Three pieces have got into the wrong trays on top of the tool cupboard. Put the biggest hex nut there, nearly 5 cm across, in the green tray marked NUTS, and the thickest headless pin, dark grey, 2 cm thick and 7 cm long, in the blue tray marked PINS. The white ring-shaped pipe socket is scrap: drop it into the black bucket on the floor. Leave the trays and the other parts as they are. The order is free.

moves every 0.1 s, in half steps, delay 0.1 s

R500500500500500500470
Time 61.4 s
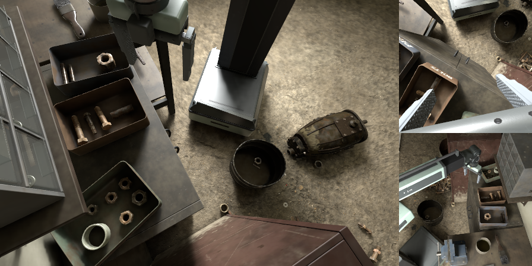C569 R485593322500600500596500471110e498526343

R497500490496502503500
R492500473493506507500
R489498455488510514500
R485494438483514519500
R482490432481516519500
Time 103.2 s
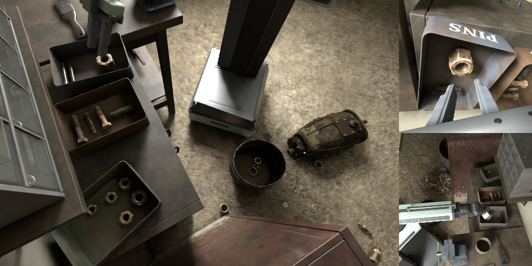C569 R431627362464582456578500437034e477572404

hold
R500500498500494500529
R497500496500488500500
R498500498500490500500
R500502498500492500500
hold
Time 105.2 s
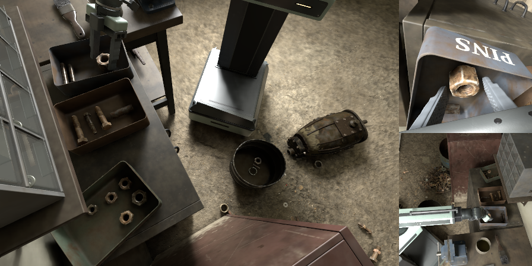C569 R431642362468583454583500444063e474586404

hold
R500498500500500500471
hold
hold
hold
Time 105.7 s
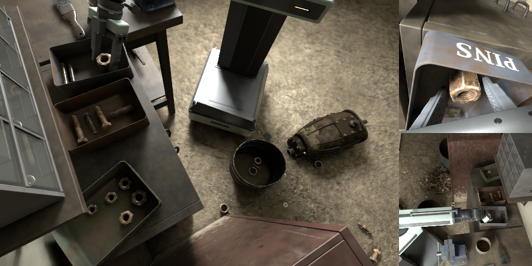C569 R431643362468583454583500444063e474588404

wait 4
R498498500
R498488500e498488500
R500470500e500470500
R502454500e502460502
R502444500e505456507
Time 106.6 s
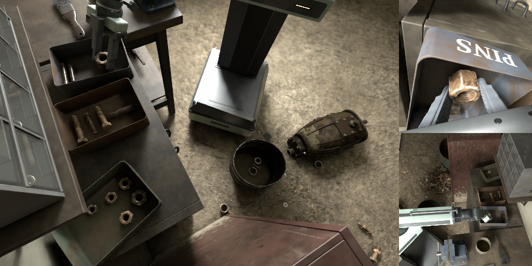C569 R430641362468583454583500444047e474585404

R500440502e505456509
R500446502e503456506
R500454500e498458498
R500470500e495466493
hold
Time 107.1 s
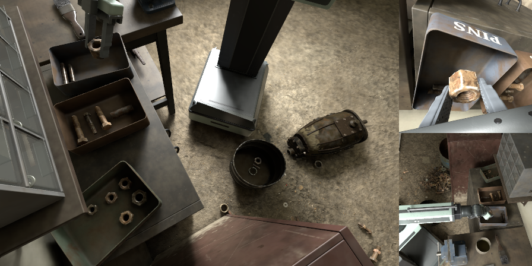C569 R430626362468582453583500444047e474571404

hold
hold
hold
hold
R507496477
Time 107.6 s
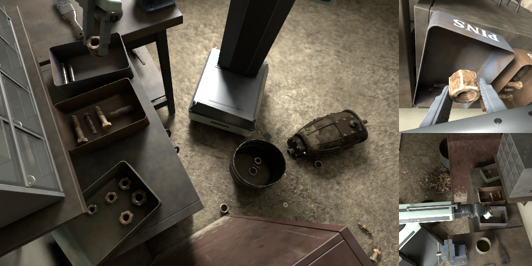C569 R430626362468583454583500444047e474570404

R513494452498502502500
R520492426497502507500
R524490412495502507500
R527488405495504507500
R526488403495504507500
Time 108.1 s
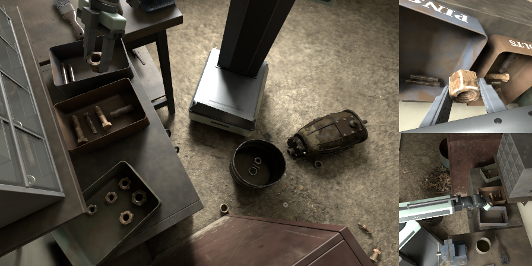C569 R435624344464580453581502442047e479570392

R525488405495502505500
R525488405495502505500
R526488403495504507500
R526488403495504505500
R525486405495504505500
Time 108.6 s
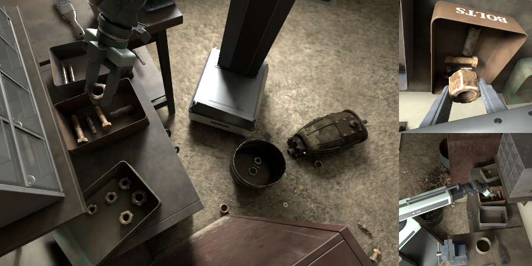C569 R442622317457576451579505439047e487570370

R525486407495506505500
R527486405493506505500
R526486403492504503500
R525488405494504503500
R527488405495506505500
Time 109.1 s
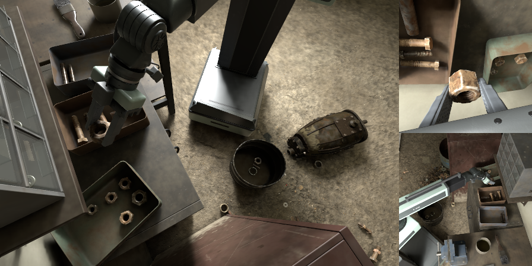C569 R449618287451571450575505434047e495570341

R527486405492506503500
R527486405492506503500
R525486407492506503500
R525486407492506503500
R522486418492504501500
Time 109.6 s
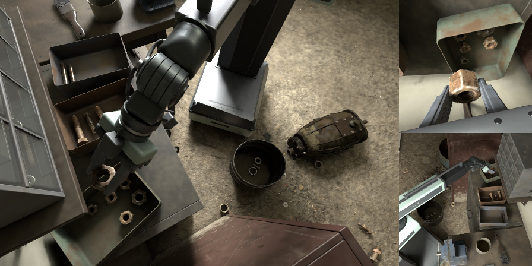C569 R456615260446567449570503429047e503570317

R520488432492502501500
R515490451494502501500
R510492468496502501500
R504496485
hold
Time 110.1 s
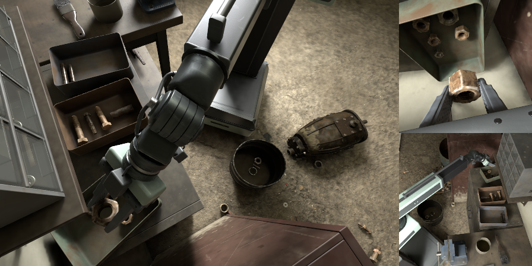C569 R459614248444564447568500427047e506570306

hold
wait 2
R500502502
R500514502e502518500
R500532500e502532498
R500546500e499542496
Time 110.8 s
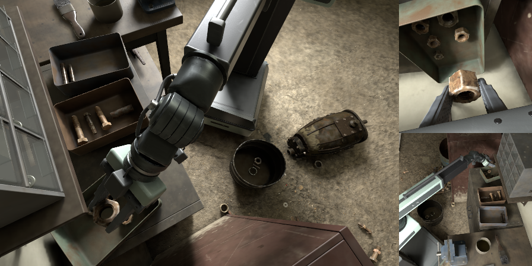C569 R459617248444564447568500427047e506574306

R500552500e499544496
R500550502e499542496
R502546502e502542500
R502538502e505542503
R500522500e505530503
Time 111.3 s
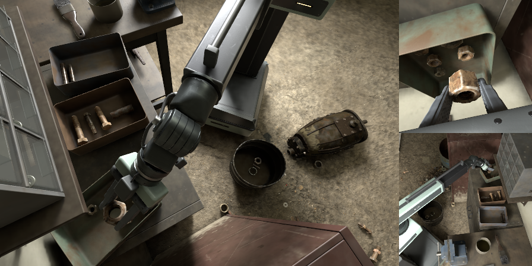C569 R459629248445565448568500427047e506584306

Re502510500
hold
hold
hold
R491498493
R481502483
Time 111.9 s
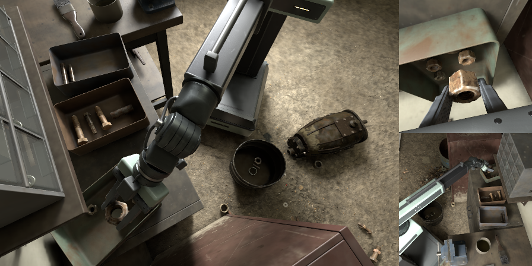C569 R459631247444564447568500427047e505588305

R472510474503500495500
R467518468509500493500
R470528472512500488500
R476538477516500484500
R486536488516500482500
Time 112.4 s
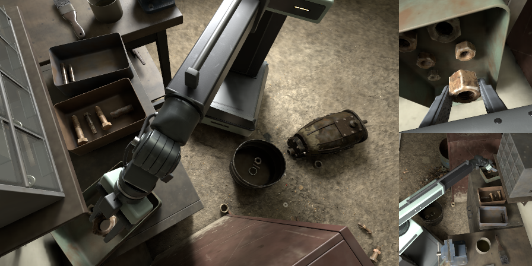C569 R451637240450572453568500427047e494588293

R493530495514500484500
R498522498512500488500
R500514500509500493500
R500506502503500495500
hold
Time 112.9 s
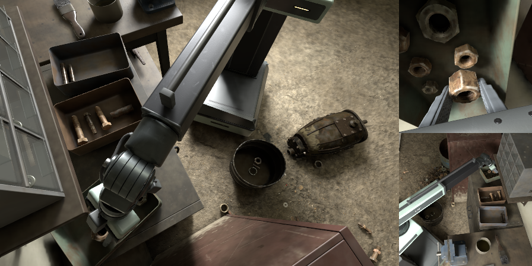C569 R449643238458582461569500427047e488588287

hold
hold
R500500500500500500510
R500500500500500500509
hold
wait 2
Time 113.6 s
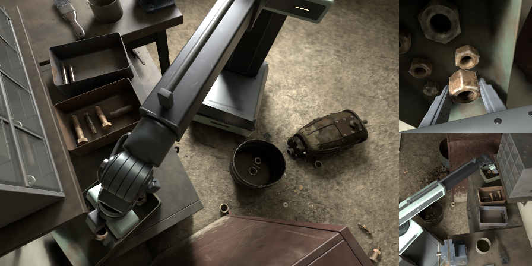C569 R449643239459583461569500427054e487588287

hold
R500494500496500503500
R502484500493500509500
R505472503488500514500
R509462509483500519500
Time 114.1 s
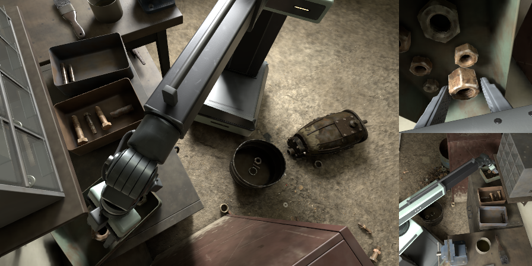C569 R450640239454578457569500427056e491588290

R517456518481500519500
R528460526482500517500
R530470528488500514500
R528482526493500509500
R524492523
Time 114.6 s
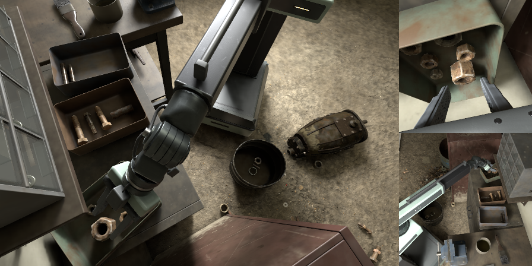C569 R456632244445565448569500427056e502588301

R517496518
R510498511
R505500503500500500500
hold
hold
hold
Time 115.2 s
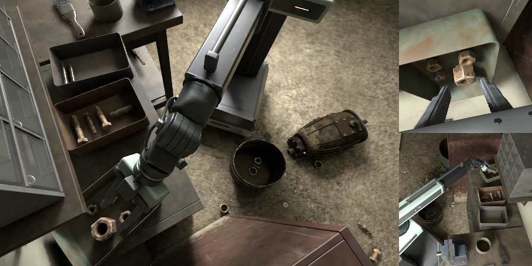C569 R459631248444564447568500427056e506588306

R500496500
R500484500e500486500
R500468500e500468500
R500452500e502460502
R500444500e505456503
R500444500e505456503
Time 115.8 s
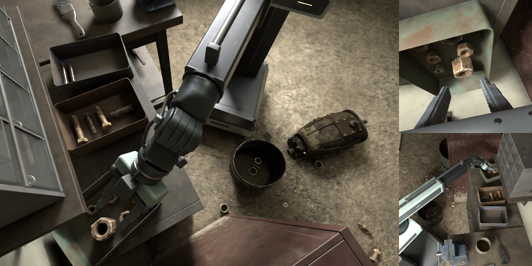C569 R459623248444564447568500427056e507579306

R500448500e502458502
R500450500e502458502
R500452500e500458500
R500462500e497458496
R500478500e497472496
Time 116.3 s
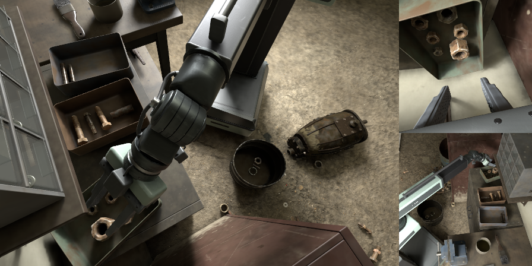C569 R459610248444563447568500427056e506567306

hold
hold
hold
hold
R496506525502502498487
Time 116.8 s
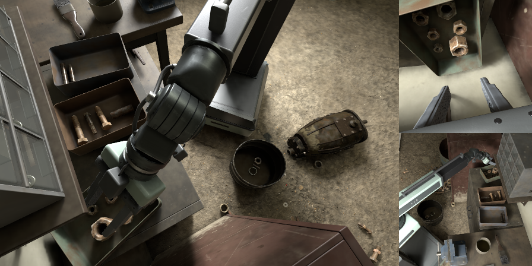C569 R459609248444564448568500427056e506566306

R493516551505506493500
R489522576508508489500
R487528591510508486500
R486530599512510486500
R486530601514512486500
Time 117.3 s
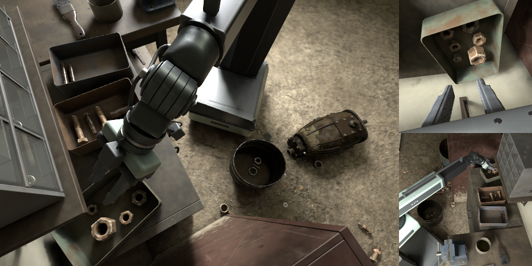C569 R457613263447571454565499424043e504566317

R486530599512512484500
R484528601512512484500
R486528601512512484500
R488526601512512484500
R487524603512514484500
